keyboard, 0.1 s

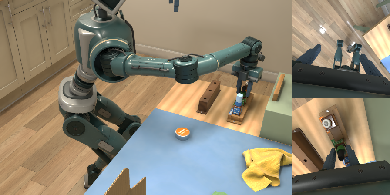R 402 802 1264, 0 100 0, 80 0 -60, 31. L 132 586 1711, 0 100 0, 15 0 -99, 110. Base. Camera 1687, 0 55 84, 100 0 0

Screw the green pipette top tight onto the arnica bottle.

R> q11
